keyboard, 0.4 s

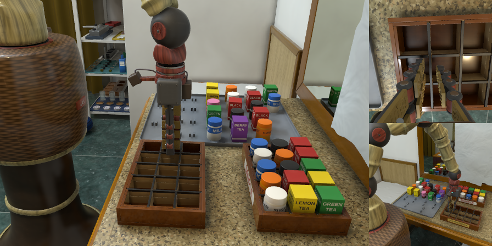R -27 393 681, 0 100 1, -5 1 -100, 18. Base. Camera 459, 1 44 90, 100 -2 0

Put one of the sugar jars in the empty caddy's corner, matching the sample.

> d20 r56 w39 z37
